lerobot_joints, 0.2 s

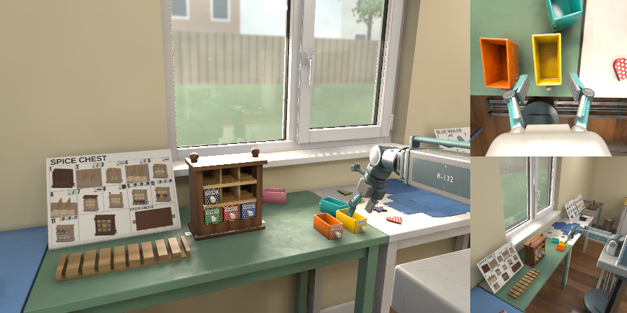R joints 12 85 11 11 7 -64 -18, 606 -93 876, 38 3 -93, 7 -100 0, 72. Torso joints 640. Base. Camera -250 652 1318, 92 -31 -23, -32 -95 0
{"j1.pos": 12.0, "j2.pos": 84.9, "j3.pos": 11.3, "j4.pos": 11.3, "j5.pos": 6.7, "j6.pos": -63.8, "j7.pos": -17.7, "grip.pos": 75, "t1.pos": 639.9, "forward.pos": 0.0, "left.pos": 0.0, "turn_left.pos": 0.0}

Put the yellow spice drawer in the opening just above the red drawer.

{"j1.pos": 11.9, "j2.pos": 81.9, "j3.pos": 12.7, "j4.pos": 12.7, "j5.pos": 6.8, "j6.pos": -60.8, "j7.pos": -18.1, "grip.pos": 75, "t1.pos": 639.8, "forward.pos": 0.0, "left.pos": 0.0, "turn_left.pos": 0.0}
